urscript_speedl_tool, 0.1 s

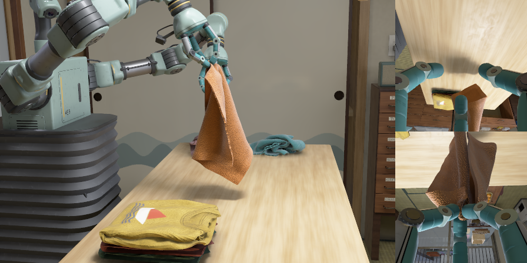R 28 74 1284, 44 89 -9, 62 -24 75, 4, tips 0 -11 143, 8 5 143, -9 4 143. L 53 187 1655, -6 93 -36, 89 21 41, 50, tips 0 33 146, 29 -17 147, -28 -16 147. Base. Camera 1290, -1 20 98, 100 3 0

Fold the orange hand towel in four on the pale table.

speedl(in_tool([0.037, -0.004, -0.022, -0.04, 0.06, -0.11]), a=5) # right
rq_move(242) # right
set_thumb([0.000, 0.000, 0.000]) # right
set_index([0.000, 0.000, 0.000]) # right
set_middle([0.009, -0.001, 0.002]) # right
speedl(in_tool([0.016, -0.002, -0.004, 0.07, -0.07, 0.07]), a=5) # left
rq_move(164) # left
set_thumb([0.000, 0.000, 0.000]) # left
set_index([0.000, 0.000, 0.000]) # left
set_middle([0.000, 0.000, 0.000]) # left
set_base([0.000, 0.000, 0.00])
